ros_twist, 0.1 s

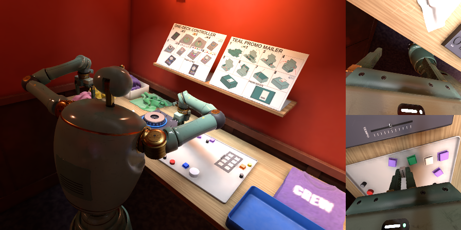R 524 -197 89, 0 0 -100, 96 -27 0, 13. L 367 399 199, 0 1 -100, 0 -100 -1, 110. Base. Camera -570 -565 826, 81 32 -49, 42 -90 11

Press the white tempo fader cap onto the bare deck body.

right_twist: {linear: {x: 0.045, y: 0.229, z: 0.020}, angular: {x: 0.00, y: -0.03, z: -0.15}}
right_gripper: {position: 0.000}
left_twist: {linear: {x: 0.000, y: 0.000, z: 0.000}, angular: {x: 0.00, y: 0.00, z: 0.00}}
left_gripper: {position: 0.110}
cmd_vel: {linear: {x: 0.000, y: 0.000}, angular: {z: 0.00}}
